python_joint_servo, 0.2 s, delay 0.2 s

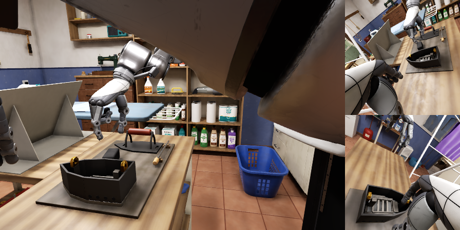R joints 89 61 -85 118 67 -48 50, 650 -87 154, 2 2 -100, 78 62 3, 32, tips 13 18 134, 16 84 136, 7 48 78, -11 43 71. L joints 75 50 -43 73 102 -83 -36, 749 216 208, 0 0 -100, -26 97 0, 104, tips 9 10 133, 25 -112 135, 6 -113 135, -11 -113 131. Torso joints 614. Camera 576 453 327, -18 -95 -24, -98 19 -2
right.servo_j([1.558, 1.065, -1.484, 2.063, 1.167, -0.839, 0.868])
right.gripper.move(0.032)
right.move_thumb(0.013, 0.018, 0.134)
right.move_index(0.016, 0.084, 0.136)
right.move_middle(0.007, 0.048, 0.078)
right.move_ring(-0.011, 0.043, 0.071)
left.servo_j([1.316, 0.868, -0.745, 1.276, 1.787, -1.454, -0.636])
left.gripper.move(0.104)
left.move_thumb(0.009, 0.010, 0.133)
left.move_index(0.025, -0.112, 0.135)
left.move_middle(0.006, -0.113, 0.135)
left.move_ring(-0.011, -0.113, 0.131)
torso.move(0.614)

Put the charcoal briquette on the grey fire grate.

right.servo_j([1.513, 1.146, -1.487, 2.098, 0.995, -1.110, 1.349])
right.gripper.move(0.033)
right.move_thumb(0.012, 0.017, 0.134)
right.move_index(0.016, 0.084, 0.135)
right.move_middle(0.007, 0.047, 0.080)
left.servo_j([1.317, 0.867, -0.745, 1.274, 1.787, -1.455, -0.637])
